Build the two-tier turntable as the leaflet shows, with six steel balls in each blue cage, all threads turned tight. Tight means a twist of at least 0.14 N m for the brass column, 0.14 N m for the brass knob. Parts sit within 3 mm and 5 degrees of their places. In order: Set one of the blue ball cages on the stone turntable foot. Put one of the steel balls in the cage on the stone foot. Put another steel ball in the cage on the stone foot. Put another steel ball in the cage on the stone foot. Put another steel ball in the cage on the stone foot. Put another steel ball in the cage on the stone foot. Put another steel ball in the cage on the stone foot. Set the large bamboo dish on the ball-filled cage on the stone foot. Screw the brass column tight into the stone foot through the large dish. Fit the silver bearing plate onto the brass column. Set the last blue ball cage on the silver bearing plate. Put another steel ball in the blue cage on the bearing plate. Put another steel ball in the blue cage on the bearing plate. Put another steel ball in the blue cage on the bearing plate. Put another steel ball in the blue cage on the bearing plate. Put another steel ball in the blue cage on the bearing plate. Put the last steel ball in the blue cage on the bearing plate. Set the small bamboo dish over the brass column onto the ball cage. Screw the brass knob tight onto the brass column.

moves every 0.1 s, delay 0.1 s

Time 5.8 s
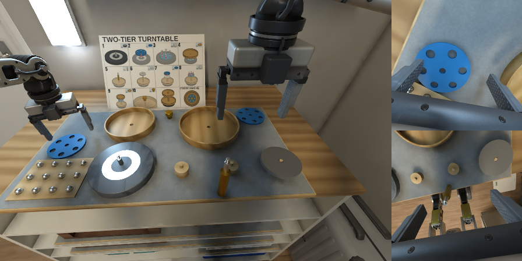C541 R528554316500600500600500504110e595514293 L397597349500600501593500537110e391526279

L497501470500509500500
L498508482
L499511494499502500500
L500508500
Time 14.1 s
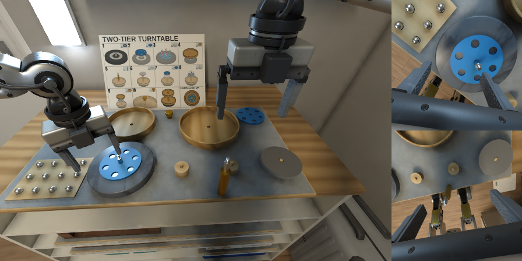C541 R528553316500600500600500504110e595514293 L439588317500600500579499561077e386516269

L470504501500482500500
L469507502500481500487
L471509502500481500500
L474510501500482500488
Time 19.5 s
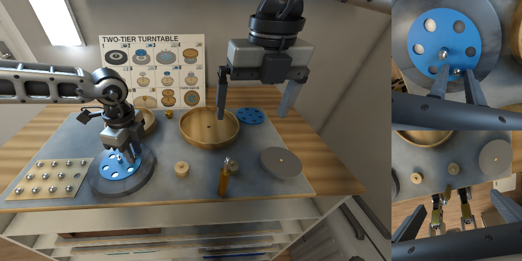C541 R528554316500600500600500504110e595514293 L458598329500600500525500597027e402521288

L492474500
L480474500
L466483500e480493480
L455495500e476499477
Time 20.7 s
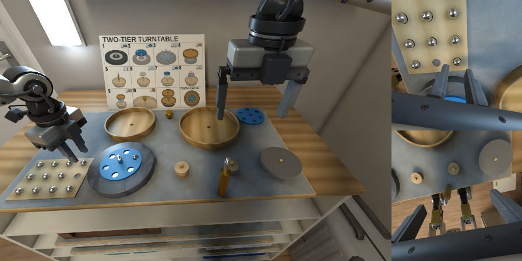C541 R528554316500600500600500504110e595514293 L418599328500600500526500597027e383526268

L499504500
L500501500
hold
hold
L501506500
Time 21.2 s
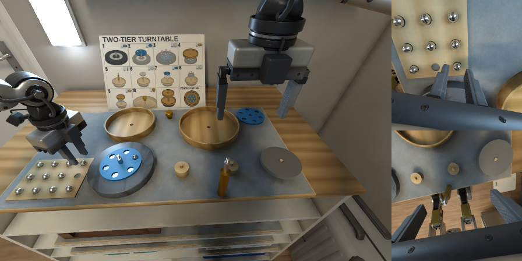C541 R528554316500600500600500504110e595514293 L417600328500600500525500597027e383526268

L501512501499499500500
L501515501e504500506
L501513501500500500500e502500503
L500507500
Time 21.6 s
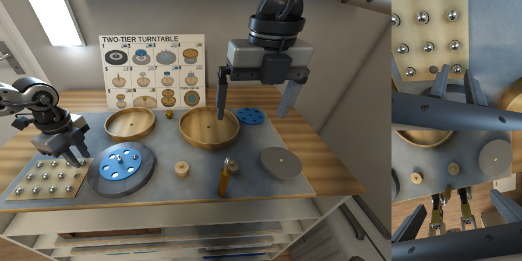C541 R528554316500600500600500504110e595514293 L418605329500600499525501597027e384527270

hold
hold
L500500500500500500484
hold
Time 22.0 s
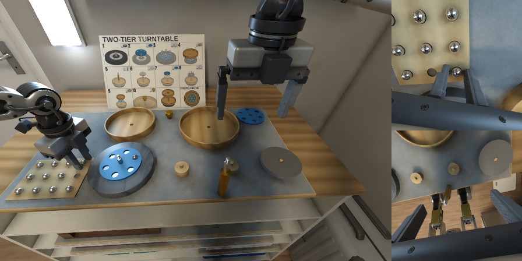C541 R528554316500600500600500504110e595514293 L418606329500600500525500597015e384527270

hold
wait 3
L500494500
L502487499
L511478497
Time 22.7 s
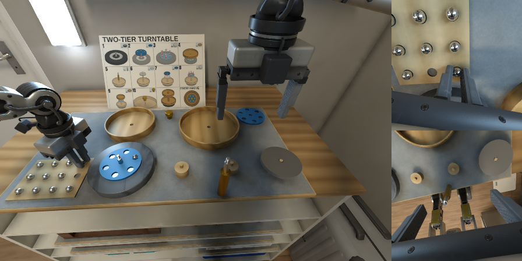C541 R528554316500600500600500504110e595514293 L418605328500600500525500597015e384527269

L522472495
L534472492
L542475490
L546479488e514485514
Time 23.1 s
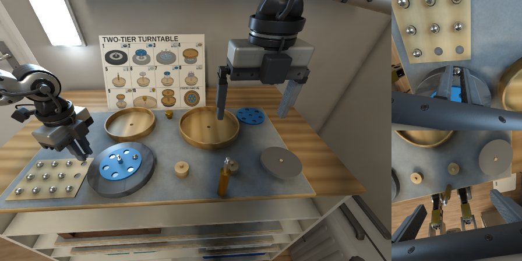C541 R528554316500600500600500504110e595514293 L429594326500600500525500597015e386522271

L548484488500500500500e518484517
L549492487
L548501488
L535516491
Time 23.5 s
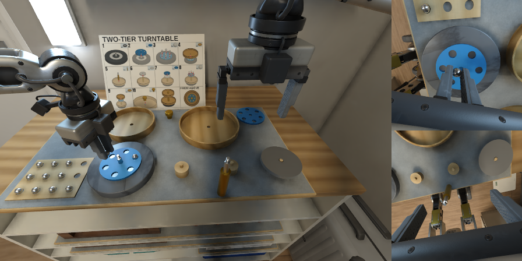C541 R528553316500600500600500504110e595514293 L449588320499600500525500597015e394517279

L520529495
L508528498
L502519499
L500509500
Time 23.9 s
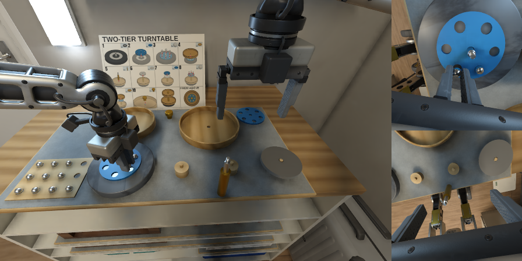C541 R528553316500600500600500504110e595514293 L457598318500600500525500597015e398521284

hold
hold
L499500500500501500512
hold
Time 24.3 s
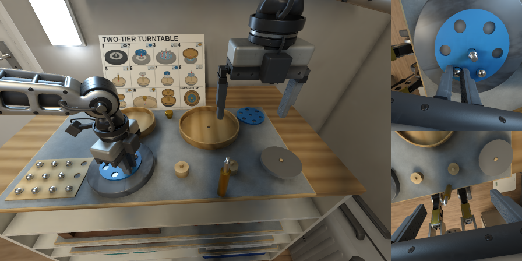C541 R528553316500600500600500504110e595514293 L457599318500600500525500597016e398521284

hold
hold
L500499500
L500495500
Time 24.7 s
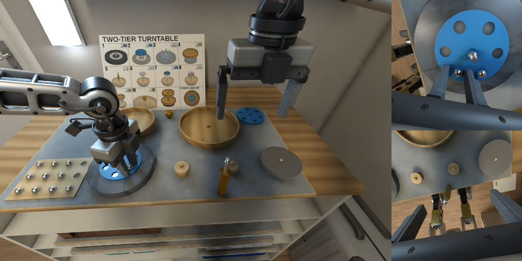C541 R528553316500600500600500504110e595514293 L457599318500600500526500597027e398521284

L499488500
L495479499e497487493
L489472497e491486487
L475478493
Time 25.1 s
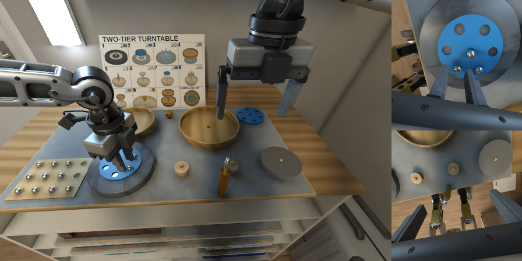C541 R528553316500600500600500504110e595514293 L455591318500600500526500597027e396517281

L461489489
L455500487
L454508487
L455513488
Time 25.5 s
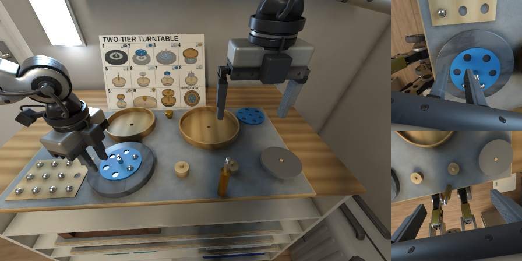C541 R528554316500600500600500504110e595514293 L437590313500600500526500597027e383521267

L456515488
L461517489e483512468
L468518491
L482515495
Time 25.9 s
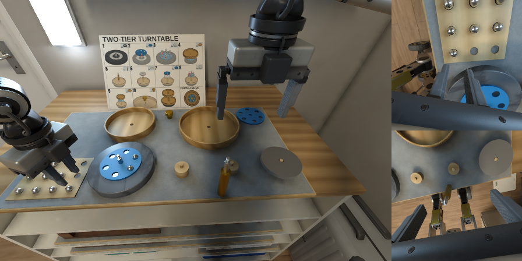C541 R528553316500600500600500504110e595514293 L419598308500600500526500597027e376526253

L493512498
L499507500
hold
hold
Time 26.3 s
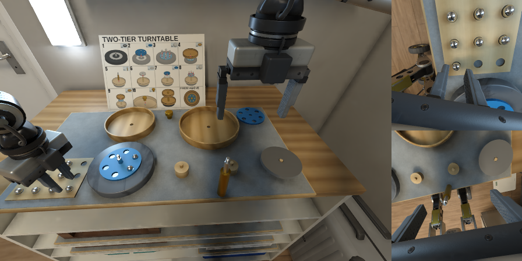C541 R528553316500600500600500504110e595514293 L418600308500600500526500597027e375528253

hold
L500505500
L501511499501499500500
L500514499
L500513499e499508500
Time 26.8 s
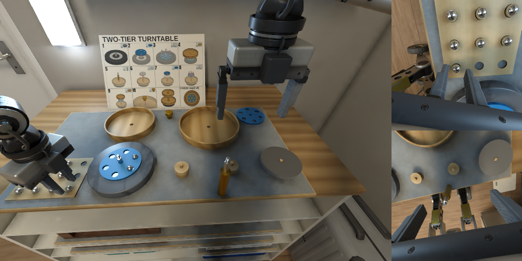C541 R528553316500600500600500504110e595514293 L419604308500600501525499597027e375529253

L500508500
hold
hold
L500500500500500500484
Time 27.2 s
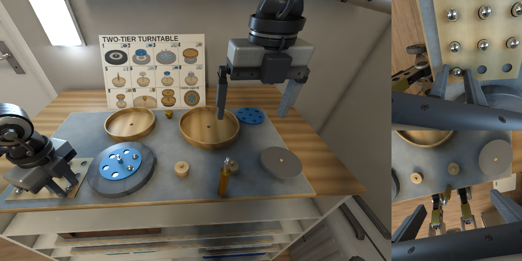C541 R528553316500600500600500504110e595514293 L419606308500600501525499597027e375530253

hold
hold
hold
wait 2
L500494500
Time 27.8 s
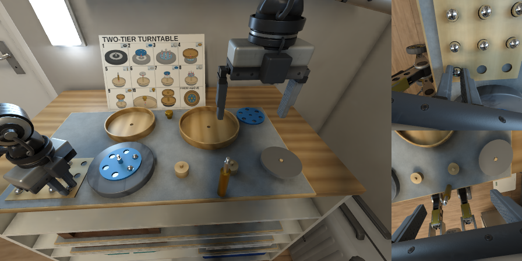C541 R528553316500600500600500504110e595514293 L419606308500600501525499597015e375530253

L501485501
L503472503
L508464507
L520469518
